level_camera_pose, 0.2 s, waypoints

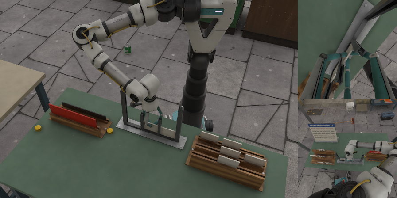R 12 1154 901, 4 100 2, 38 -3 92, 13, tips 0 -6 200, 14 9 199, -13 8 200. Base. Camera 1223, 0 73 68, 100 0 0
R503789475504600502538497592013t500500500i500500500m500500500 B500500500

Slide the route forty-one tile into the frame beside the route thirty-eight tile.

R503788475504600502538497592015t500498500i501501500m499501500
